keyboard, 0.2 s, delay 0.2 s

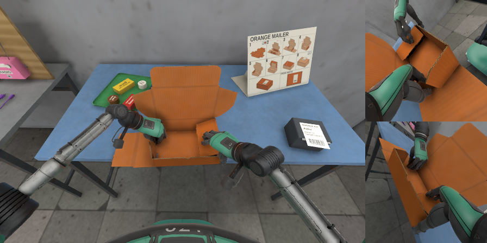R 115 512 272, -3 98 22, -62 -19 76, 91, tips 15 -4 125, 21 100 126, 3 105 125, -13 102 121, -28 99 105. L -109 559 352, 0 99 15, -100 0 2, 0, tips 15 -38 124, 20 -50 125, 5 -50 125, -12 -49 121, -27 -48 109. Base. Head 0 48. Camera 577, 0 77 63, 100 0 0

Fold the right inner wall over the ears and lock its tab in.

R> d4 f1 s1 k1 q10 j1 x8
